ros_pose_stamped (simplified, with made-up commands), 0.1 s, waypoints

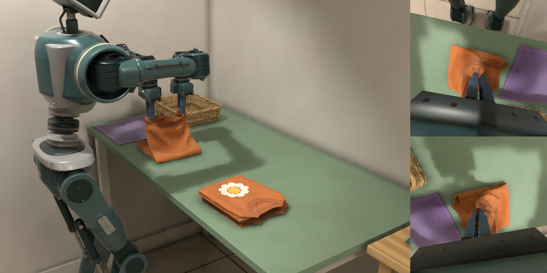R 457 42 959, -3 0 -100, -3 -100 0, 4. L 319 43 959, 3 1 -100, 4 100 1, 6. Base. Camera -479 -1603 1579, 50 79 -36, 84 -54 -1
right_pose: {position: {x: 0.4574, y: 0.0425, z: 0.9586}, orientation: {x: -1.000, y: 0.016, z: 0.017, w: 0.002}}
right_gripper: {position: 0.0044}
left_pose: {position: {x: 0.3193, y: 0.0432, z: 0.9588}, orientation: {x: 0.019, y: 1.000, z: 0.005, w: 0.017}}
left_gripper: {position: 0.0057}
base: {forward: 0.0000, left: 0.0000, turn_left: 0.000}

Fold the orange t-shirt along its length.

right_pose: {position: {x: 0.4581, y: 0.0525, z: 0.9445}, orientation: {x: -1.000, y: 0.016, z: 0.016, w: 0.017}}
right_gripper: {position: 0.0000}
left_pose: {position: {x: 0.3194, y: 0.0524, z: 0.9445}, orientation: {x: 0.020, y: 0.999, z: 0.020, w: 0.017}}
left_gripper: {position: 0.0045}
base: {forward: -0.0001, left: 0.0001, turn_left: 0.000}
